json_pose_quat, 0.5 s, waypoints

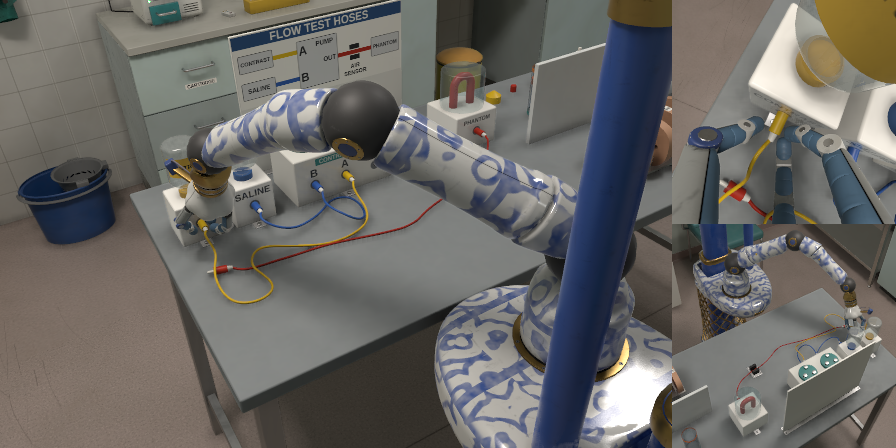R 648 342 55, 51 -2 -86, -3 -100 0, 18, tips 0 -34 147, 8 4 147, -7 4 146. Base. Camera -355 570 720, 74 -37 -57, -48 -87 -6
{"arm": {"position": [0.648, 0.342, 0.055], "rotation": [0.005, 0.964, -0.015, 0.265], "gripper": 0.018, "thumb": [0.000, -0.034, 0.147], "index": [0.008, 0.004, 0.147], "middle": [-0.007, 0.004, 0.146]}, "base": [0.000, 0.000, 0.000]}

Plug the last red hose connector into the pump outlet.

{"arm": {"position": [0.616, 0.356, 0.086], "rotation": [-0.035, 0.960, 0.167, 0.223], "index": [0.007, 0.004, 0.146]}}
